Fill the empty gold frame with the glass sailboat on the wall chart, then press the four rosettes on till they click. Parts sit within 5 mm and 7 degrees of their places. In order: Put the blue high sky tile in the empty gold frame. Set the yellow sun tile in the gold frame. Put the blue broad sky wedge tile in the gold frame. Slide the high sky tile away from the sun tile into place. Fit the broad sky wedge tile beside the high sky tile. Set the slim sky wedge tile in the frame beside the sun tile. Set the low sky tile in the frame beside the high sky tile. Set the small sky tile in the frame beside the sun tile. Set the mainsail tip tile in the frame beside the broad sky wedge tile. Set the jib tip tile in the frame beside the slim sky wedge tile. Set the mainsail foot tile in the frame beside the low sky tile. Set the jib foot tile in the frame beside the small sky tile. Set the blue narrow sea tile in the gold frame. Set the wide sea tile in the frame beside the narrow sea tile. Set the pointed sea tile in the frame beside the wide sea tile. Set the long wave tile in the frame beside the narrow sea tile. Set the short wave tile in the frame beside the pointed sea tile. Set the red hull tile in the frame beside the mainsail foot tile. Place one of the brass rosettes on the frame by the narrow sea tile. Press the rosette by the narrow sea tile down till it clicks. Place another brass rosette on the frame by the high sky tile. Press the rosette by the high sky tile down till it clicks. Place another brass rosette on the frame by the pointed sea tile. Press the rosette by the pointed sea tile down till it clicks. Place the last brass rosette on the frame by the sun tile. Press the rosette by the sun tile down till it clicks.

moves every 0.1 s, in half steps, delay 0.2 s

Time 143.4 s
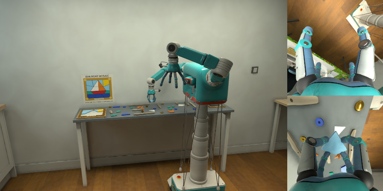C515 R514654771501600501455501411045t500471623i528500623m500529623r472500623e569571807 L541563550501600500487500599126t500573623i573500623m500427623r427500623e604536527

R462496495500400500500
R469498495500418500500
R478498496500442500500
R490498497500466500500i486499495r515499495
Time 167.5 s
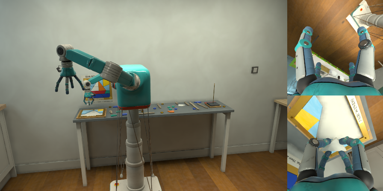C515 R352653757501600501404501471032t500477623i522500622m500523622r476500622e414574783 L393563528501600500486500599126t500573623i573500623m500427623r427500623e456536507

Ri486497494m501489496r512497495
Ri486497494m501489496r512496495
Ri486497494m501489496r512496495
Ri486496494m501489496r512496495
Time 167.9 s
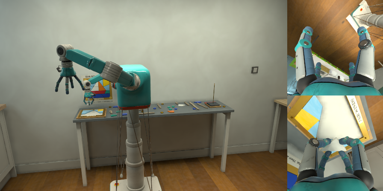C515 R352653757501600501404501471032t500477623i522500622m500523622r476500622e414574783 L393563528501600500486500599126t500573623i573500623m500427623r427500623e456536507

Ri486496494m501489496r512496495
R503504502i486496494m501489496r512496495
R513526509i486496494m501489496r512496495
R521546515500502500500i486496494m501490496r512496495
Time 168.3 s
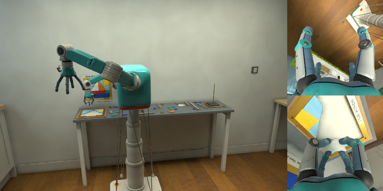C515 R352653757501600501404501471032t500477623i522500622m500523622r476500622e414574783 L393563528501600500486500599126t500573623i573500623m500427623r427500623e456536507

R523556519i486496494m501490496r512496495
R520548517500502500500i486496494m501490496r512496495
R513526509500502500500i486496494m501490496r512496495
Rt500512495i486496494m501490496r512496495
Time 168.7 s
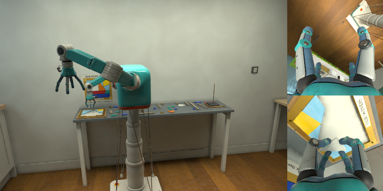C515 R356664760501600501404501472032t500477623i522500622m500523622r476500622e416579784 L393563528501600500486500599126t500573623i573500623m500427623r427500623e456536507

Ri486496494m501490496r512496495
R500496500i486496494m501490496r512496495
Ri486496494m501490496r512496495
Ri486496494m501490496r512496495
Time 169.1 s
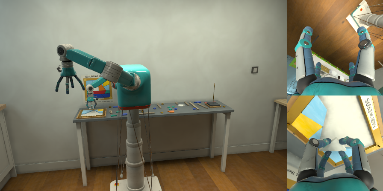C515 R357666760501600501404501472032t500477623i522500622m500523622r476500622e416579784 L393563528501600500486500599126t500573623i573500623m500427623r427500623e456536507

Ri486496495m501490497r512496496
Ri486496495m501490497r512496496
R500500503i486496494m501490496r512496495
R497510518500504500500i485496494m501490496r512496495
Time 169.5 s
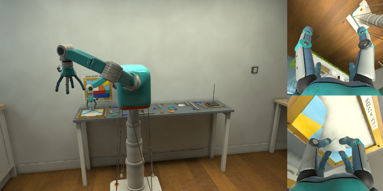C515 R357666761501600501404501472032t500477623i522500622m500523623r476500622e416579784 L393563528501600500486500599126t500573623i573500623m500427623r427500623e456536507

R497524525500506500500i485496494m501490496r512496495
R497540518i485496494m502490496r512496495
R501548506i486496494m502490496r512496495
R504540501i485496494m502490497r512496496
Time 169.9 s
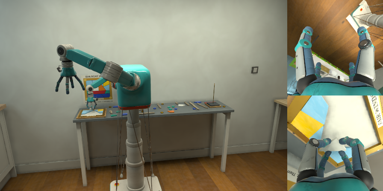C515 R356669763501600501403501475032t500477623i522500623m500523623r476500622e416581783 L393563528501600500486500599126t500573623i573500623m500427623r427500623e456536507

R502526501i485496494m502490497r512496496
R502510501i485496494m502490497r512496496
Ri486496494m502490496r512496495
Ri486496494m502490496r512496495
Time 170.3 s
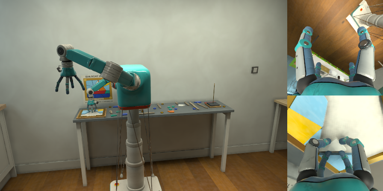C515 R356678764501600501403501475032t500477623i522500623m500523623r476500623e415587781 L393563528501600500486500599126t500573623i573500623m500427623r427500623e456536507

Ri486496494m502490496r512496495
Ri485496494m502490496r512496495
Ri485496494m502490496r512495495
Ri485496494m502490496r512495495
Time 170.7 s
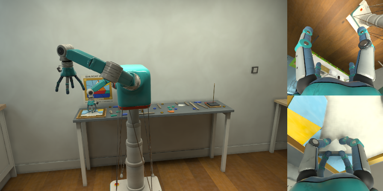C515 R356678764501600501403501475032t500477623i522500623m500523623r476500623e415587781 L393563528501600500486500599126t500573623i573500623m500427623r427500623e456536507

Ri485496494m502490496r512495495
Rt500508497i490497496m501494498r508497497
Rt500502499i498499499m500498499r502499499
Rt500499500i501500500m500501500r499500500
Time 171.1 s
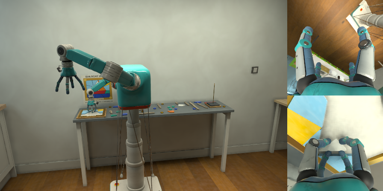C515 R356678764501600501403501475032t500477623i522500623m500523623r476500623e415587781 L393563528501600500486500599126t500573623i573500623m500427623r427500623e456536507

Rt500498500i502500500m500502500r498500500
Rt500497500i503500500m500503500r497500500
Ri502500500
hold
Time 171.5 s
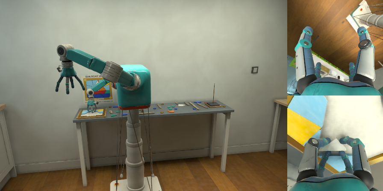C515 R356678764501600501403501475036t500475623i525500623m500525623r474500623e415587781 L393563528501600500486500599126t500573623i573500623m500427623r427500623e456536507

Ri501500500r501500500
R500498500502500501500i501500500m500501500r501500500
R500496500504500505500r500500501
R503494500506500512500i501500500r499500500
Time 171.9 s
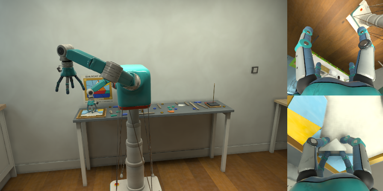C515 R356678764501600501403501475040t500473623i526500623m500527623r473500623e415587781 L393563528501600500486500599126t500573623i573500623m500427623r427500623e456536507

R506492499513500524500
R506492499517500532500
R503490500515500530500
R497492505511500523500
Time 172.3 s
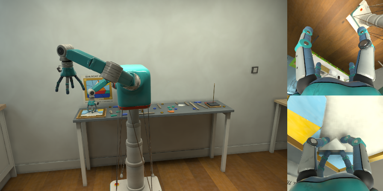C515 R356677764492599507403494475041t500473623i527500623m500527623r473500623e417585783 L393563528501600500486500599126t500573623i573500623m500427623r427500623e456536507

R489494512506502512500
R487498515502502504500
R487498511
R493498507
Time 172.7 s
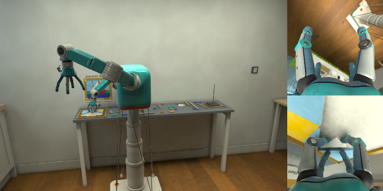C515 R355676766476596515405480474041t500473623i527500623m500527623r472500623e421584785 L393563528501600500486500599126t500573623i573500623m500427623r427500623e456536507

hold
hold
hold
R500496500
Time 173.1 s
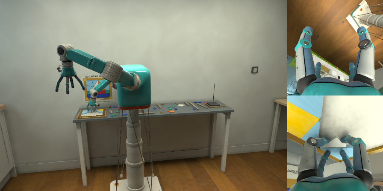C515 R353676767475596515406480474041t500473623i527500623m500527623r472500623e420584785 L393563528501600500486500599126t500573623i573500623m500427623r427500623e456536507

hold
hold
R502498501500502500500
R500498503
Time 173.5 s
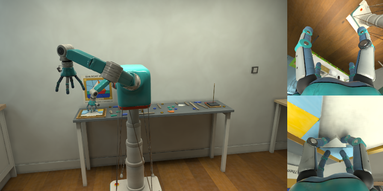C515 R353676767475596515406480474041t500473623i527500623m500527623r472500623e420584785 L393563528501600500486500599126t500573623i573500623m500427623r427500623e456536507

R500498503499502502500
R500498503499502502500
hold
R500498503
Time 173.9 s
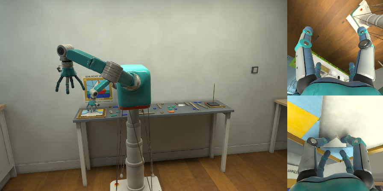C515 R353676768475596515405479476041t500473623i527500623m500527623r472500623e420584785 L393563528501600500486500599126t500573623i573500623m500427623r427500623e456536507

hold
hold
hold
R507476500t500496500i504500500m500504500r497500500
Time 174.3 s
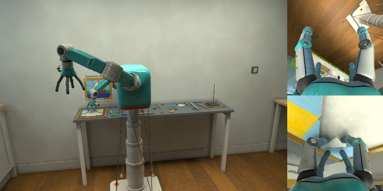C515 R353676768475596515405479476041t500473623i527500623m500527623r472500623e420584785 L393563528501600500486500599126t500573623i573500623m500427623r427500623e456536507

R516456502500502497500
R539446518495506494500i503500500
R565450537489510487500 L502498501
R591466555487512483500r499500500
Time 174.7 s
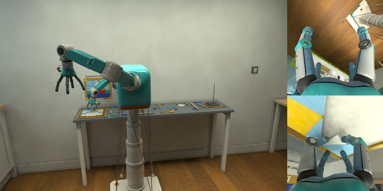C515 R355670768476596515405480477047t500470623i530500623m500530623r470500623e423578788 L393563528501600500486500599126t500573623i573500623m500427623r427500623e456536507

R607486564485514480500
R608498565485516477500
R601498562486516478500
R577496548490512486500
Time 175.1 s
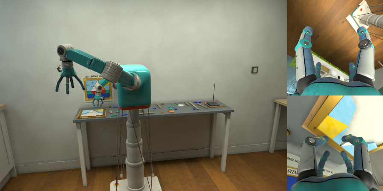C515 R372665778488599508402489486049t500469623i531500623m500531623r469500623e432566792 L393563528501600500486500599126t500573623i573500623m500427623r427500623e456536507

R549496531494506491500
R525498513
R509500504500502497500
R502498501
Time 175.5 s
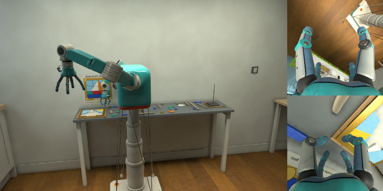C515 R389665788499600501400499495049t500469623i531500623m500531623r469500623e438558793 L393563528501600500486500599126t500573623i573500623m500427623r427500623e456536507

hold
hold
hold
R498498499 B498500499
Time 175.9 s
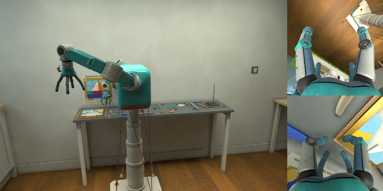C515 R390665789501600501400501496049t500469623i531500623m500531623r469500623e438558793 L393563528501600500486500599126t500573623i573500623m500427623r427500623e456536507

B491500500
B481500500
L510494500 B470500500
B461500500
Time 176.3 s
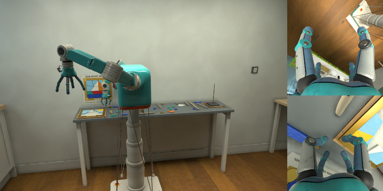C515 R391665789501600501400501496049t500469623i531500623m500531623r469500623e442558794 L395564529501600500485500599126t500573623i573500623m500427623r427500623e461536507

B453500500
B445500501
B440500502
B435500502
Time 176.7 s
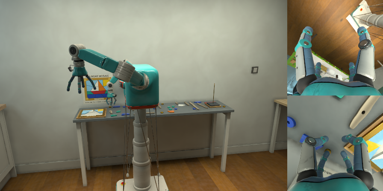C515 R410665792501600501400501496049t500469623i531500623m500531623r469500623e461558797 L414563531501600500485500599126t500573623i573500623m500427623r427500623e480536510

B432500503
B431500503
B432500503
B435500503
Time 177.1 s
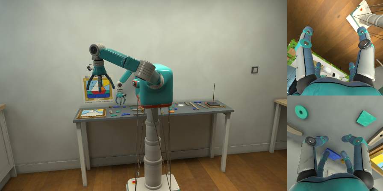C515 R437665796501600501400501495049t500469623i531500623m500531623r469500623e489558801 L442563535501600500485500599126t500573623i573500623m500427623r427500623e509536514

B439500504
B446500503
B454500503
B461500503
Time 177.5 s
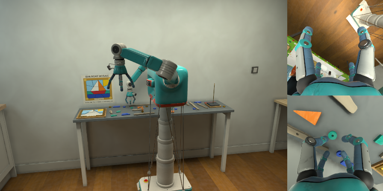C515 R460665799501600501400501495049t500469623i531500623m500531623r469500623e508558804 L467563538501600500484500599126t500573623i573500623m500427623r427500623e530536518

B471500502
B482500501
hold
hold
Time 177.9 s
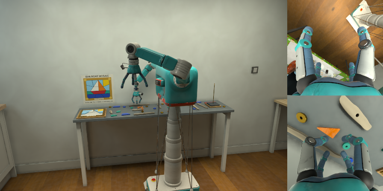C515 R477665801500600501400500494049t500469623i531500623m500531623r469500623e526558807 L486563541501600500484500599126t500573623i573500623m500427623r427500623e549536520

hold
hold
hold
hold
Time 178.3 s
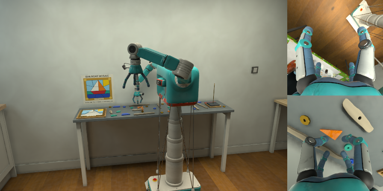C515 R477665801501600501400501494049t500469623i531500623m500531623r469500623e526558807 L486564541501600500484500599126t500573623i573500623m500427623r427500623e550536520

hold
hold
hold
hold
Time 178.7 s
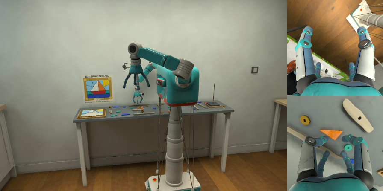C515 R477665801501600501400501494049t500469623i531500623m500531623r469500623e526558807 L486563541501600500484500599126t500573623i573500623m500427623r427500623e550536520

hold
hold
hold
hold
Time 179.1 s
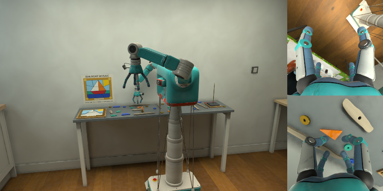C515 R477665801501600501400501494049t500469623i531500623m500531623r469500623e526558807 L486563541501600500484500599126t500573623i573500623m500427623r427500623e549536520

R512504497500502500500
R522514494500504500500
R519530494
R510544497
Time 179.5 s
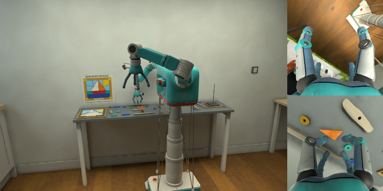C515 R479666801501600501400501495049t500469623i531500623m500531623r469500623e526558807 L486563541501600500484500599126t500573623i573500623m500427623r427500623e549536520

R503550500
R502548501
R503536500
R503522500
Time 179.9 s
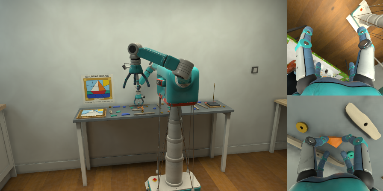C515 R481676800501600501400501496049t500469623i531500623m500531623r469500623e525567807 L486563541501600500484500599126t500573623i573500623m500427623r427500623e549536520

R500508500
hold
R500500500
hold
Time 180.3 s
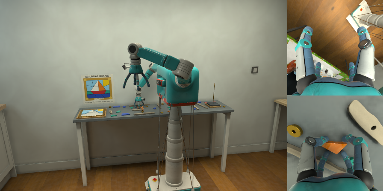C515 R481680800501600501400501496048t500469623i531500623m500531623r469500623e524570807 L486563541501600500484500599126t500573623i573500623m500427623r427500623e549536520

hold
Rt500505500i496500500m500496500r505500500
hold
Rt500505500i495500500m500496500
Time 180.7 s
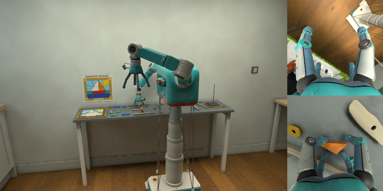C515 R481680800501600501400501496047t500470623i530500623m500530623r470500623e524570807 L486563541501600500484500599126t500573623i573500623m500427623r427500623e550536520

Rt500505500i496500500m500496500r505500500
Rt500505500i496500500m500496500r505500500
Rt500506500i496500500m500496500
Rt500500499i496500500m500498500r499500500
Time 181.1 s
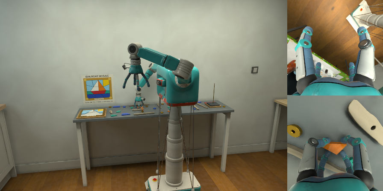C515 R481680800501600501400501496037t500476624i526500623m500526623r475500623e524570807 L486563541501600500484500599126t500573623i573500623m500427623r427500623e549536520

Rt500500499i496500500m500501500r499500500
Ri496500500
Ri498500500
Rt500504499i495500498m500494499r507500498
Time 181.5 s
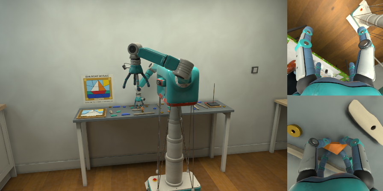C515 R481680800501600501400501496037t500476623i522500623m500526623r474500623e524570807 L486563541501600500484500599126t500573623i573500623m500427623r427500623e549536520

Rt500508497i490500495m500488496r513500495
Rt500511495i486500493m500484494r517500493
Rt500510496r515500494
R502496501i488500496r515500494
